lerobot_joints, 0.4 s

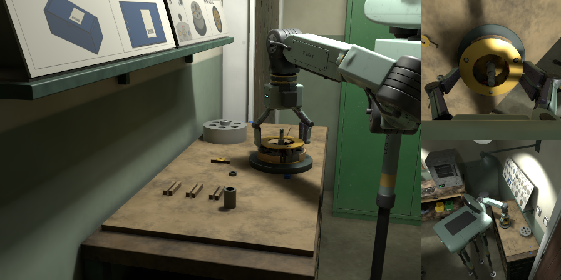R joints -60 106 62 137 59 97 10, 500 -68 929, 0 0 -100, -100 5 0, 113. Torso joints 583. Camera 997 931 1244, -29 -92 -27, -95 30 -1
{"j1.pos": -59.9, "j2.pos": 105.5, "j3.pos": 61.7, "j4.pos": 136.8, "j5.pos": 58.7, "j6.pos": 96.7, "j7.pos": 9.9, "grip.pos": 94, "t1.pos": 583.2}

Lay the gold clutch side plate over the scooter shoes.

{"j1.pos": -60.0, "j2.pos": 105.1, "j3.pos": 62.5, "j4.pos": 137.4, "j5.pos": 59.5, "j6.pos": 96.2, "j7.pos": 9.8, "grip.pos": 86, "t1.pos": 583.3}
